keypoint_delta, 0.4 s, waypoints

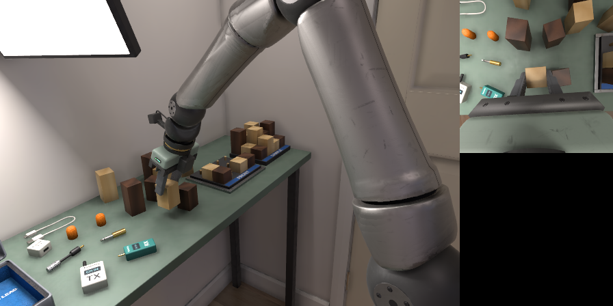R -170 375 738, -33 91 23, 56 0 83, 39. Base. Camera 462, -2 37 93, 100 5 0

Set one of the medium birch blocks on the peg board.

R534451542523500533479500469 B500500500
